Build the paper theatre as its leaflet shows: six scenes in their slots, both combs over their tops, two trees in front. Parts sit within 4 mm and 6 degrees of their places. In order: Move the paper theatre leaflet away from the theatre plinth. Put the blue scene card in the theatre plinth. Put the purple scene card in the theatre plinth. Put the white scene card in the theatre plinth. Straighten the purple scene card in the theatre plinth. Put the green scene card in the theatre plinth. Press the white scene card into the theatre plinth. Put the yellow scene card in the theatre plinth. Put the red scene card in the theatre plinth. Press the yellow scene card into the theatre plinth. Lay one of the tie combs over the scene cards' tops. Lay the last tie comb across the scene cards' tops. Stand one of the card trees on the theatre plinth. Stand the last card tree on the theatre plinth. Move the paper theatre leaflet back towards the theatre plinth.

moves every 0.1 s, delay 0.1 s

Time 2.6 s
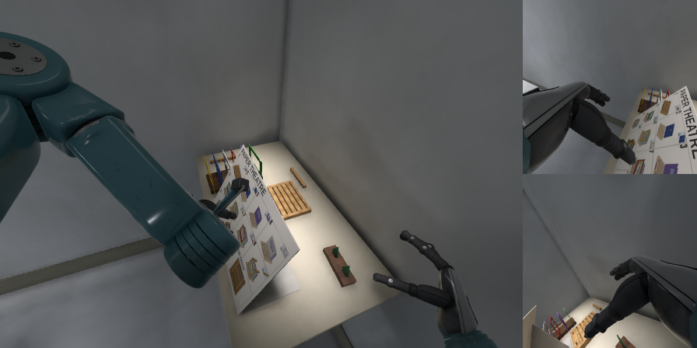C541 R569604298437518576572477565096t515488623i521606624m504606625e584601174 L470592321521576561593504463096t515512623i521394624m504394625e430523308

hold
Rm500498500
Ri498500500m500481499
Ri496500500m500456485
Ri495500500m501444462
Rm502458456
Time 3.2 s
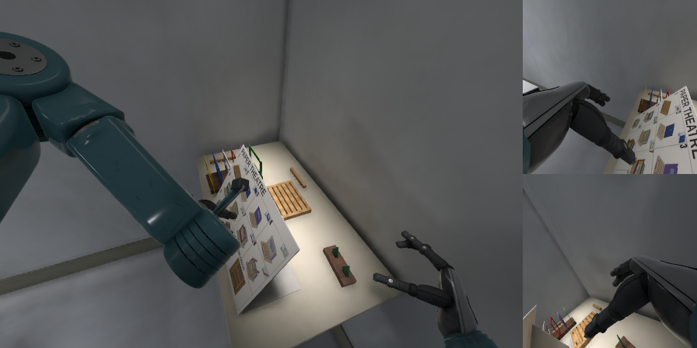C541 R569604298437518576572477565086t515488623i518605624m504573618e584601174 L470592321521576561593504463096t515512623i521394624m504394625e430523308

Ri498500500m502481468
Rm501496486
Rm501499494
Rm500500495
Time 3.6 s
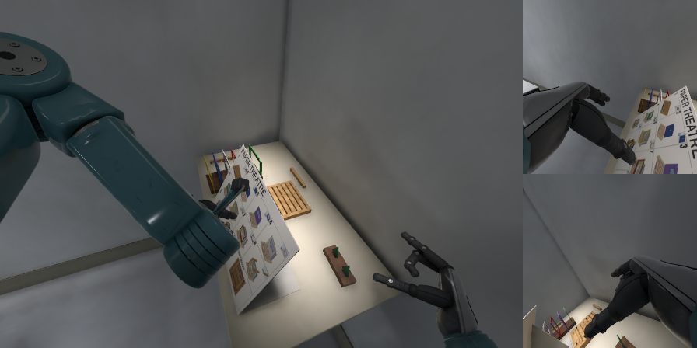C541 R569604298437518576572477565072t515488623i516605624m506544578e584601174 L470592321521576561593504463096t515512623i521394624m504394625e430523308

hold
hold
hold
hold
Re504498500
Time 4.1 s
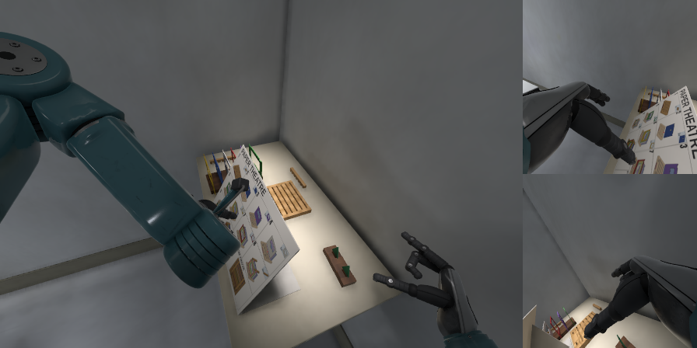C541 R569604298437518576572477565072t515488623i516605624m506544574e584601174 L470592321521576561593504463096t515512623i521394624m504394625e430523308

hold
hold
hold
R499506501497503500500t500505501i499496501e502500500 L499498501498499497500t500496501i500505501m500505500
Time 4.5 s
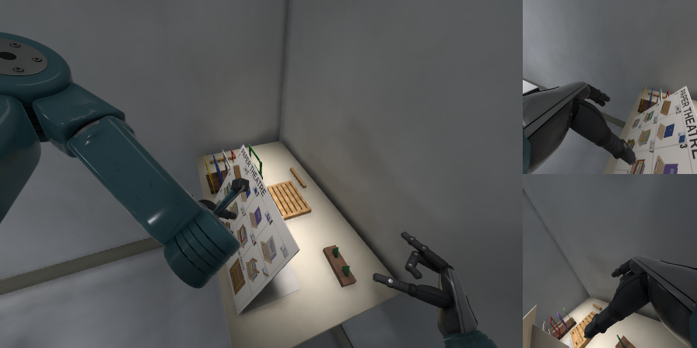C541 R569604298437518576572477565072t515488623i516605624m506544574e585600174 L470593321521576561593504463096t515512623i521394624m504394625e430523308

R498513502493505499500t500510501i499490501e498502501 L499496501496498494500t500490501i500510501m500511500e489489495
R497520504490509498500t500512501i500489501e492506503 L498493502494497490500t500489501i500512501m500512500e481482490
R496525505487511498500t500513500i500487500e487509505 L498491503492496487500t500487500i500512500m500512500e471485488
R496528506486512498500t500512500i500487500e484512508 L498490503491496485500t500488500i500511500m500512500
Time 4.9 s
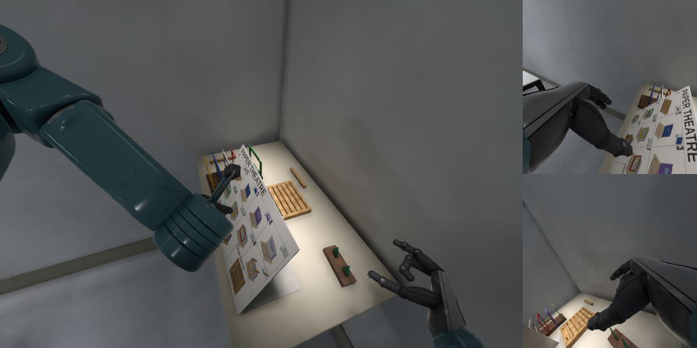C541 R568611299445528579577482561055t515499624i515594625m506544574e583601175 L469590322527577557594492466081t515502624i521406626m504405625e425519306

R495529506485512498500t500503500i500496500e481514510 L498489504490496484500t500488500i500511500m500512500
R495529506485512497500t500508500i500492500m500500498e478515513 L498489504490496484500t500487500i500511500m500512500
R495528506485512497500t500502500i500499500m500500501e477516515 L498489504490495484500t500488500i500511500m500512500e462509485
R496528506485512498500t500506500i500494500m500500499e479516518 L498490503490495484500t500490500i500512500m500512500
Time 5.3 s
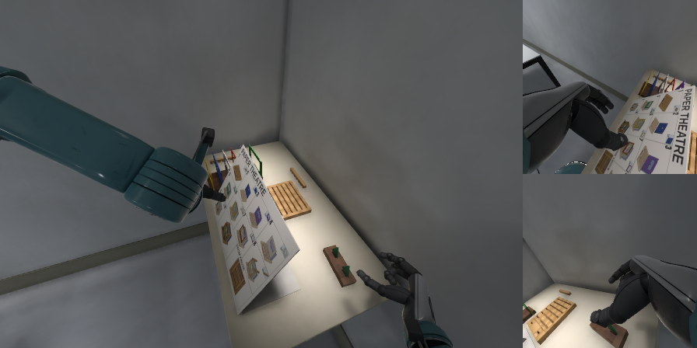C541 R567624302460546579587491549041t515508624i515584625m506544573e575607179 L469586323542577548591466475052t515487624i521420626m504420625e409518300

R496529506485512498500t500501500i500501500m500500501e484515521 L497491503490495484500t500491500i500511500m500511500
R495529507485512498500i500501500e491514525 L497490504491496484500t500492500i500506500m500505500
R495528507485512498500i500501500e495513529 L498490504491496484500t500497500i500504500m500504500
R497524506485512497500e494513530 L498490504490495484500t500497500
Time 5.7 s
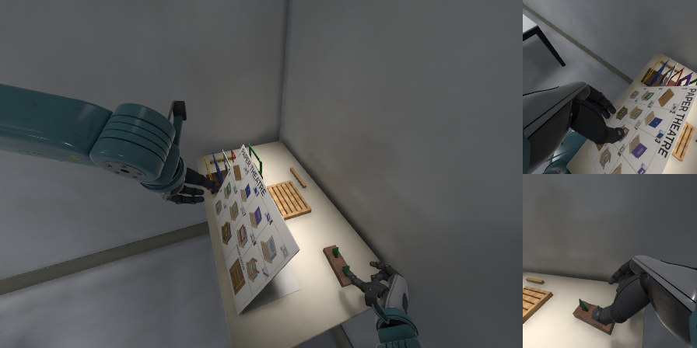C541 R566636304475563573594498534038t515510624i515583625m506544574e568613187 L469582324556572541581443488030t515476625i521431626m504431625e395522293

R497521505486511497500e494511530 L498491503490495484500t500498499i500503499
R497523504490508499500e504507525 L498490503490496484500t500498500i500501500
R498527503494505500500e514503519 L497490503490496484500
R500527502e517501512 L498491503490495484500i500499500
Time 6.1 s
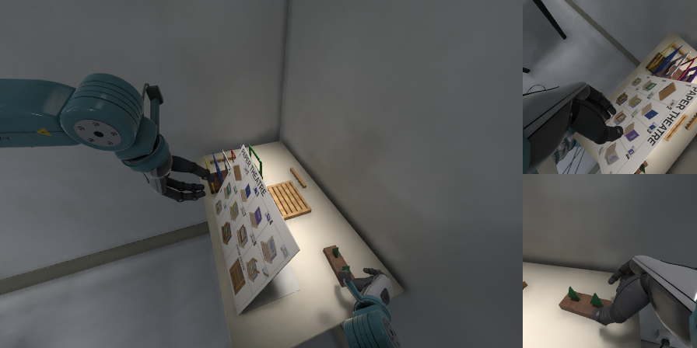C541 R565647306487575564598500520038t515510624i515583625m506544574e567618199 L469577325570562535566425503026t515474624i521434625m504433625e387526286

R500522501e511500506 L498492503490495484500
R499513500 L498491503490496484500
L498491502491496484500
L499492502492496486500
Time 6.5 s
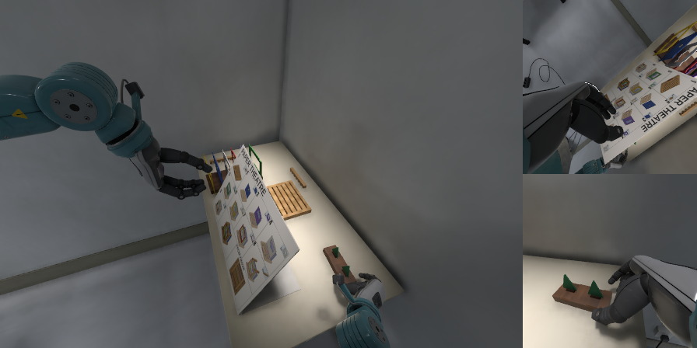C541 R565655306488576563598500519038t515510624i515583625m506544574e572618202 L468573326581549532546413519026t515474625i521433625m504433625e381530281

L499494502493497489500
L499496502496498493500
L499498501498499496500
L500499500499499498500
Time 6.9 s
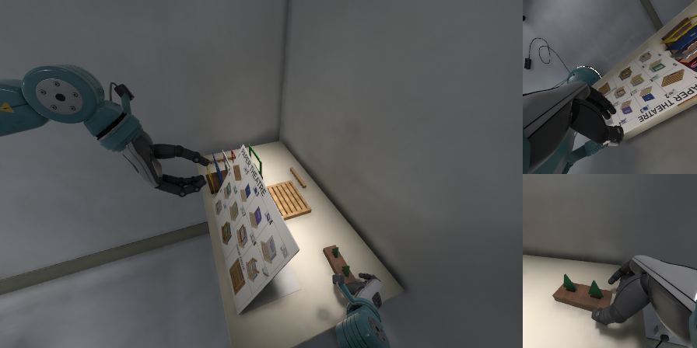C541 R565655306487576563598500519038t515510624i515583625m506544574e572618202 L468570327586540532532409528026t515474625i521433625m504433625e378534277

hold
hold
hold
R501508502500500499500t500505500i500494500 L500502499498499498500
R501515504t500511500i500489500 L501503497496497495500
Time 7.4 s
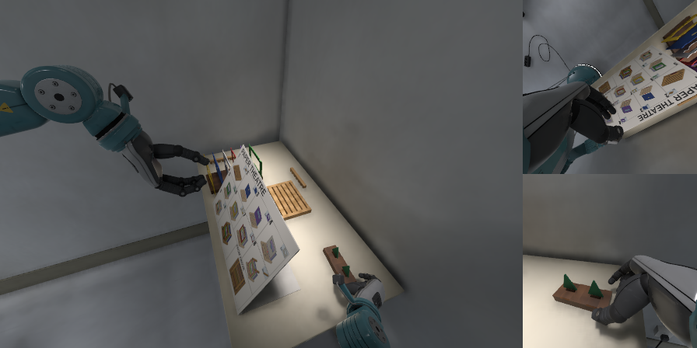C541 R565655306487576563598500519038t515510624i515583625m506544574e572618202 L468570327586539533531409529026t515474625i521433625m504433625e377534277

R500515503t500512500i500488500 L502505496493495491500
R500510501t500510500i500495500 L502506494491493489500
Rt500499500i500499500 L502506493490492488500
Rt500502499i501495499m500500499 L503507492490492487500
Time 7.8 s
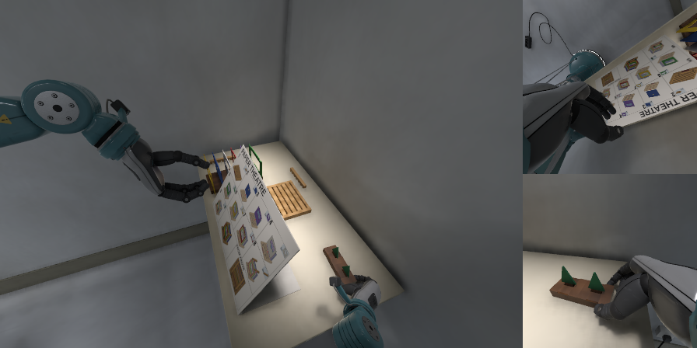C541 R565660307488576563598499519025t515519625i515575626m506544574e571618204 L469572325588531536515410541026t515474625i521433625m504433625e376536275

Rt500504499i501492499m500500497 L503507492490493487500
R500501500t500507499i501492499 L503507493490493487500
Ri500493499m500500497 L503507493490492486500
R500500500500499500500m500500497 L503507492490492486500
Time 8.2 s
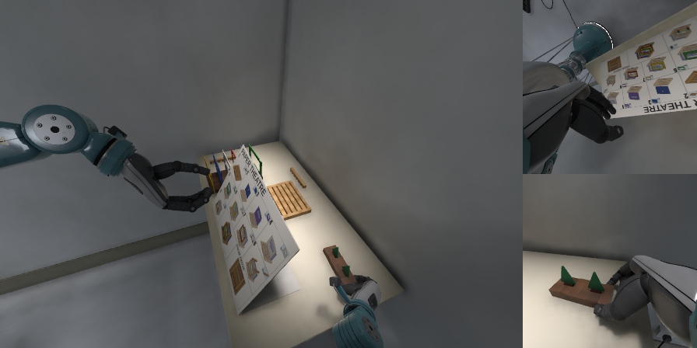C541 R565660307488576563598499519025t516518624i516573625m506544571e571618204 L470574322588520542493416554026t515474625i521433625m504433625e373541270

R502500501500494500500m500500497 L504507492490492487500
R505501502500490500500m500500497 L504507493490492487500
R508501503500485500500 L504506492490493487500
R509500503500483500500m500500497e538489500 L503506492490493487500
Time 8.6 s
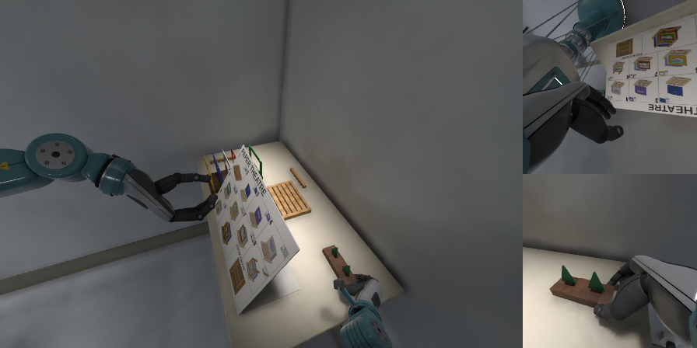C541 R566660308482576562596499529025t516518624i515573625m506544568e575617203 L472577320586510551470429563026t515474625i521433625m504433625e370544266

R508500503500485500500 L504507493490492487500
R505500503500489500500 L504507493491492487500
L503506493492493488500
R501500501500498500500 L502505494492494490500
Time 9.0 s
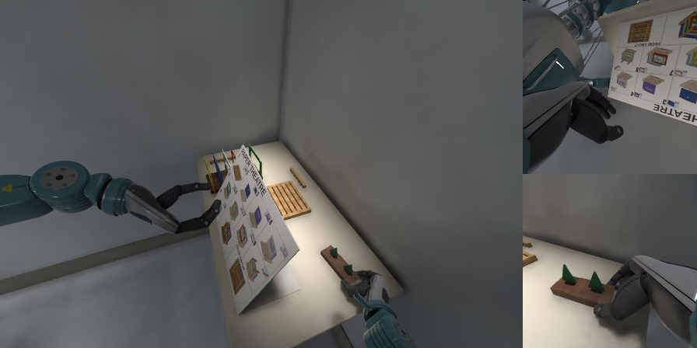C541 R568660309470577557588499547025t516518624i515573625m506544565e588613203 L473579317580501559451446568026t515474625i521433625m504433625e369547262

L502503496494496493500
L501502498497498496500
hold
hold
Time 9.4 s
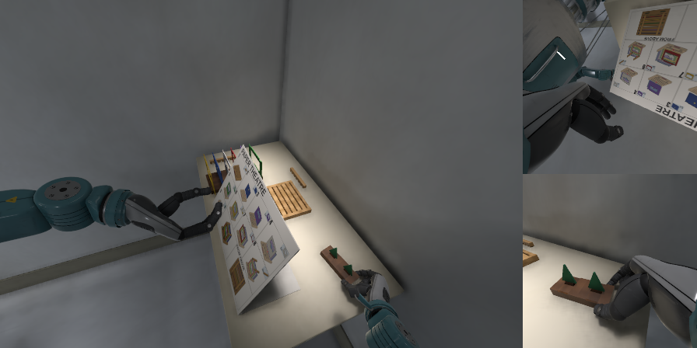C541 R569660309470577557588499548025t516518624i515573625m506544565e589613203 L473580315577499564442455569026t515474625i521433625m504433625e368548260

hold
Rt499503500i500497500 L505498503498498499500
Rt501500500i500499500 L511497506496495497500
Rt500499500i500501500 L517495510493491495500
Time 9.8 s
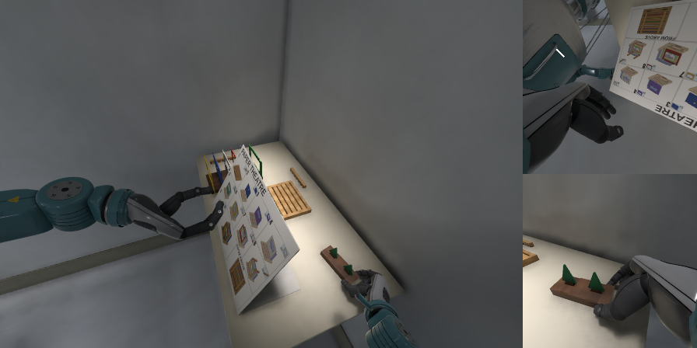C541 R569660309470577557588499548026t516517625i515573625m506544565e589613203 L476580317575499566439458568026t515474625i521433625m504433625e369548262

Rt500498500i500502500 L521493513491488494500
Rt500498500i500503500 L524492515490487493500
R500498499t500497500i500503500 L525493516490486493500
R500488498t500493500i500508500m500500503 L526493516489486493500
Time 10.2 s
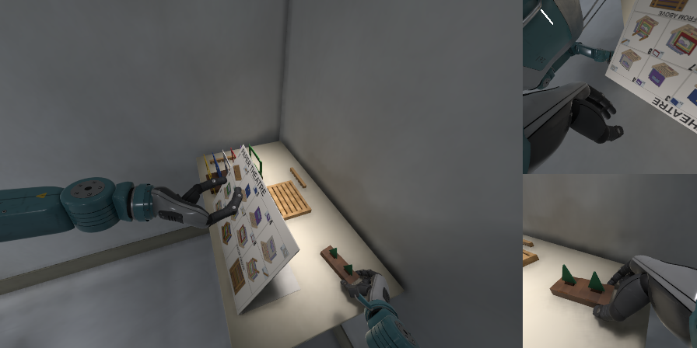C541 R569660309470577557588499548029t516515625i515575625m506544565e589613203 L483577323563502577426472561026t515474625i521433625m504433625e372550269

R501476497t499495500m500500506 L526492516489486493500
R502464496m500500506e513493498 L526491516489486493500e522514529
R502456496m500500505e515492500 L526491516490486492500e525516529
R499452499m500500503e512495505 L526492516490486492500e528514530
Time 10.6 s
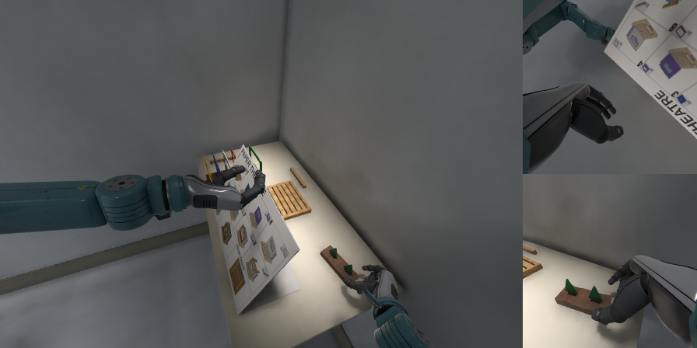C541 R569649307470577557588499548038t515510625i515583625m506543571e592611202 L494574330547510588413489548026t515474625i521433625m504433625e380554282

R496453502m500500502e507499511 L525491517490485493500e531511530
R496460504e503502514 L525491517489485493500
R496471504m500500501e501502513 L526491517489486493500
R498485502 L526491517489486492500
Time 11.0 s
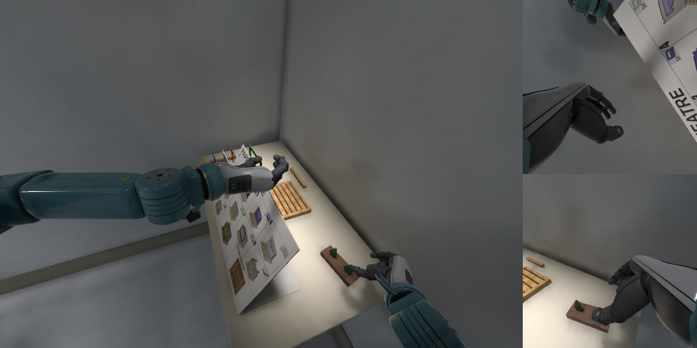C541 R568630308470577557588499548038t515510625i515583625m506543573e595610205 L504571337529520594404505528026t515474625i521433625m504433625e393559294

R499495500 L526491517490486492500
L526492517490486493500
L525491517490486493500
L522492515491488494500
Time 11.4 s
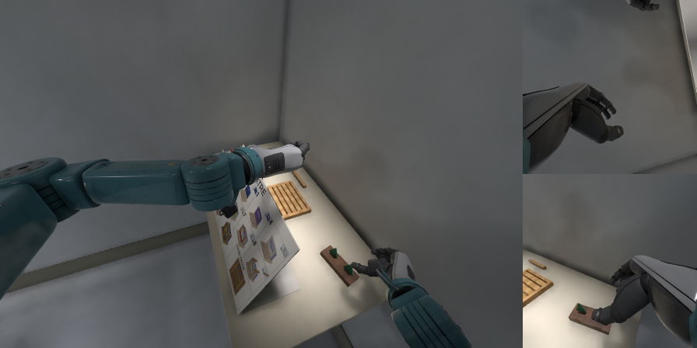C541 R567628308470577557588499548038t515510625i515583625m506543574e595611207 L514568345512533594402519506026t515474625i521433625m504433625e411562304

L518493512493490495500
L512495508495493496500
L508497505497496498500
hold
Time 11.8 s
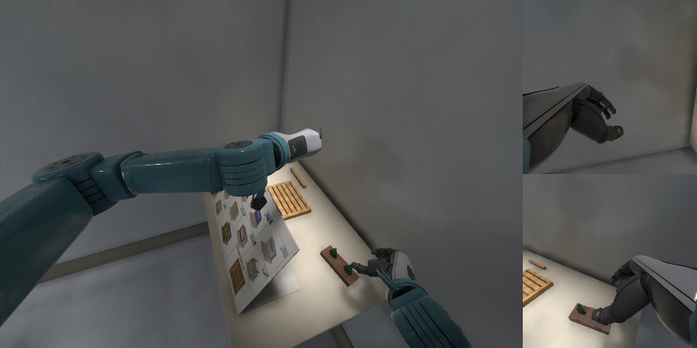C541 R567628308470577557588499548038t515510625i515583625m506543574e595611207 L521566350502541591404525491026t515474625i521433625m504433625e424562308

hold
hold
B499501498
L500500501 B496504492
L500500500500500499500 B493509484
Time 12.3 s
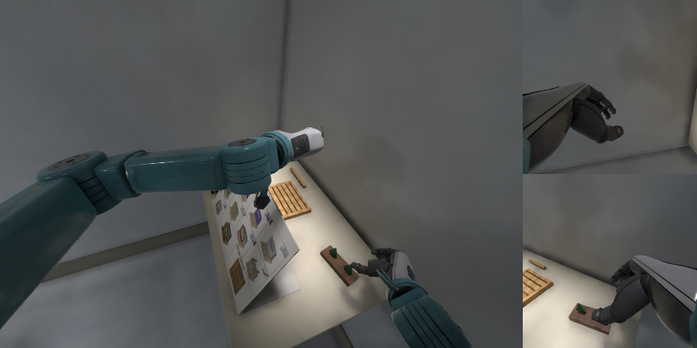C541 R567628308470577557588499548038t515510625i515583625m506543574e595610207 L521565350502542591404525490026t515474625i521433625m504433625e426562309

B489513475
B485518467
B481522459
B479526451
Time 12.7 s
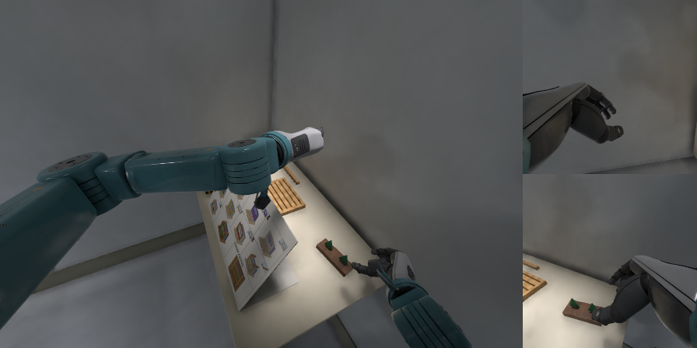C541 R567628308470577557588499548038t515510625i515583625m506543574e595610207 L521566350502542591404526490026t515474625i521433625m504433625e425562308

B476530445
B474533439
B472536434
B470539429
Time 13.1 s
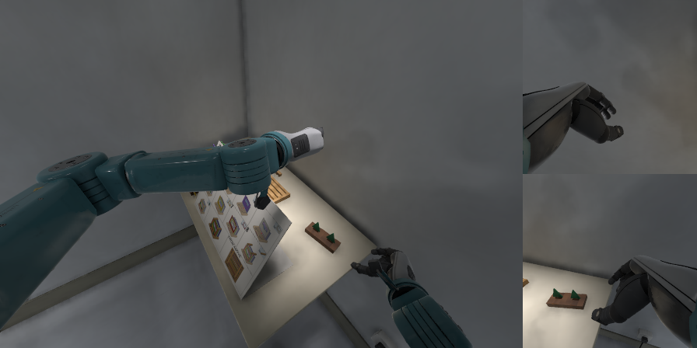C541 R567628308470577557588499548038t515510625i515583625m506543574e593610203 L521566350502542591404526490026t515474625i521433625m504433625e426562309

B468541425
B467542423
B467543421
R500500501 B466544420
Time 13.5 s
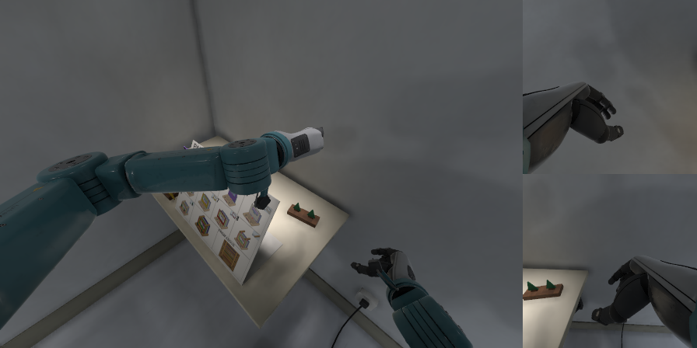C541 R567628308470577557588499548038t515510625i515583625m506543574e596610207 L521565350502542591404526490026t515474625i521433625m504433625e426562309

L499500501 B466544420
B467544421
B468543422
B468541425
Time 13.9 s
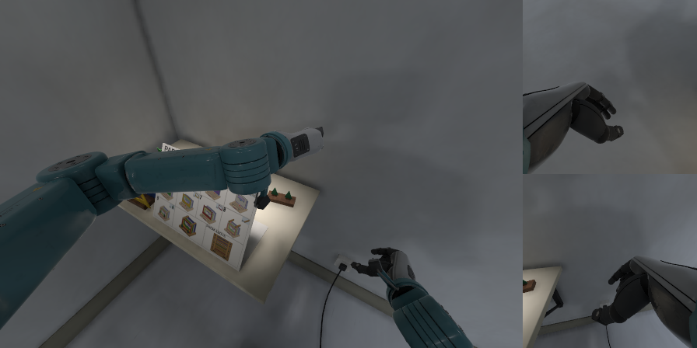C541 R567628308470576557588499548038t515510625i515583625m506543574e596610208 L521565350502542591404526490026t515474625i521433625m504433625e426562309

B470538429
B472536434
B474533439
B476530445
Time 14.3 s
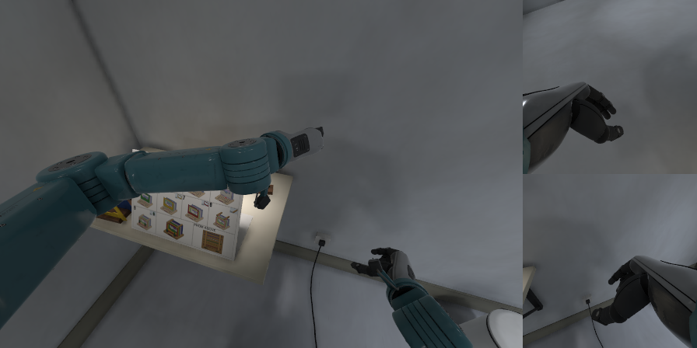C541 R567628308470576557588499548038t515510625i515583625m506543574e596610208 L521565350502542591404526490026t515474625i521433625m504433625e426562309

B479526451
B482522459
B485517466
B488513474
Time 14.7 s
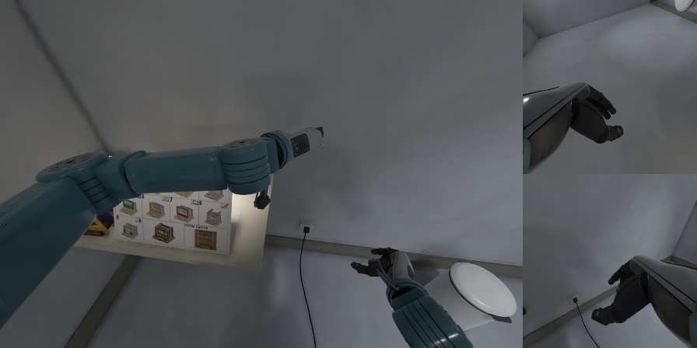C541 R568628308470577557588499548038t515510625i515583625m506543574e596610208 L521565350502542591404526490026t515474625i521433625m504433625e426562309

B492509483
B496504492
hold
hold
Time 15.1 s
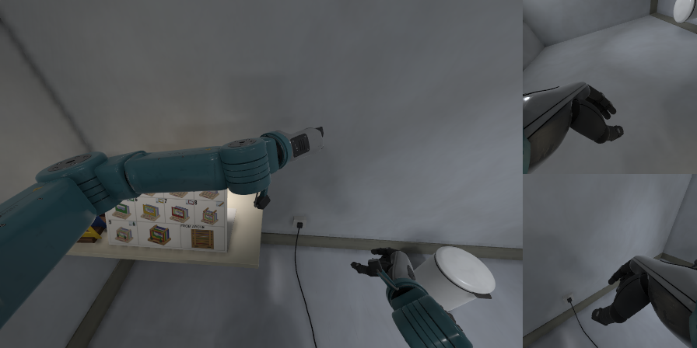C541 R568628308470577557588499548038t515510625i515583625m506543574e596611208 L521565350502542591404526490026t515474625i521433625m504433625e426562309

hold
hold
L493500502498498499500
L487501506495495499500
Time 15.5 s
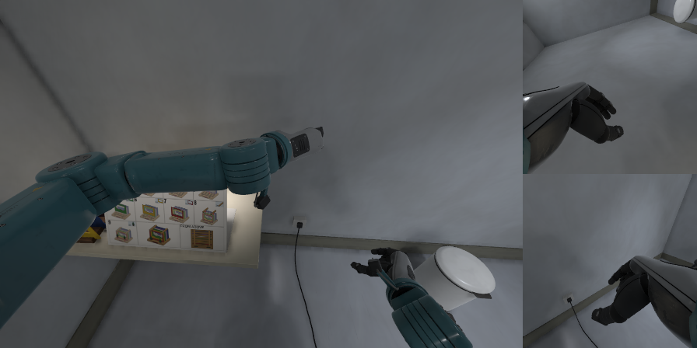C541 R567628308470577557588499548038t515510625i515583625m506543574e596610208 L521565350502542591404526490026t515474625i521433625m504433625e426562309

L477502510491491498500
L470503513488489498500
L466504514487487497500
L465503515487486497500
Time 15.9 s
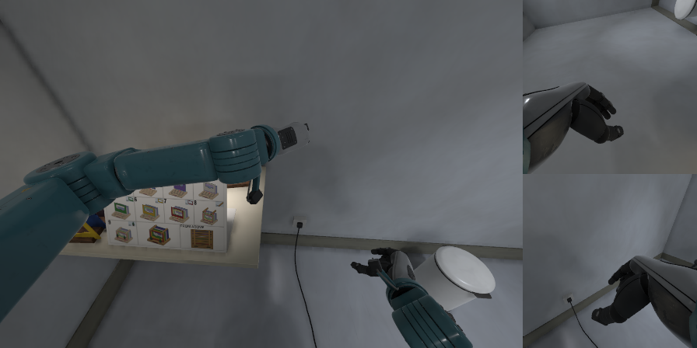C541 R567628308470577557588499548038t515510625i515583625m506543574e596610208 L512567354494552585406526477026t515474625i521433625m504433625e421561308

L465503515486486497500e485493497
L465503516486487497500e486491497
L464503516486487498500
L464503516486487498500
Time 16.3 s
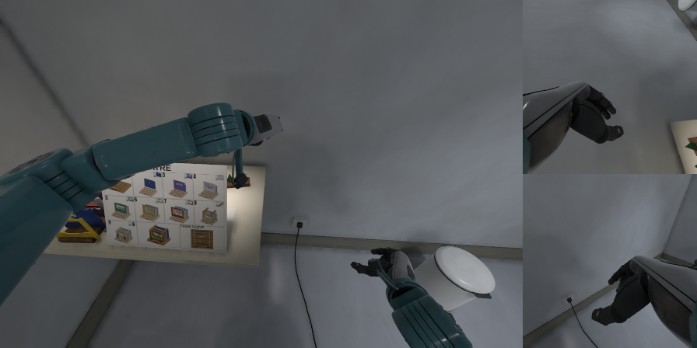C541 R567628308470577557588499548038t515510625i515583625m506543574e596610208 L495569360480570568416523451026t515474625i521433625m504433625e414558306

L464503516486486497500
L464504516487486497500
L464504516487487497500
L464504517486487497500
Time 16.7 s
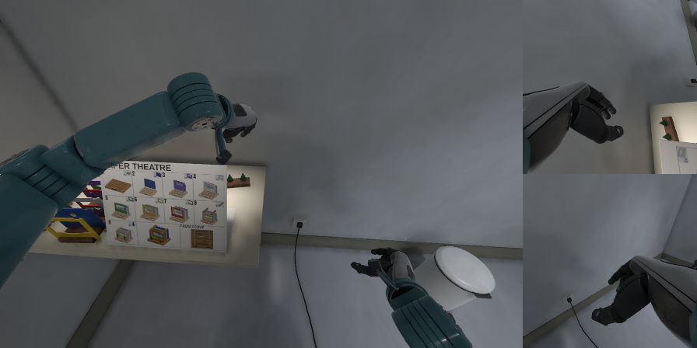C541 R567628308470577557588499548038t515510625i515583625m506543574e596610207 L481571365472582550426515434026t515474625i521433625m504433625e411557305

L464504517486486498500
L463504516487486498500
L463504516487487497500
L463504516487487497500
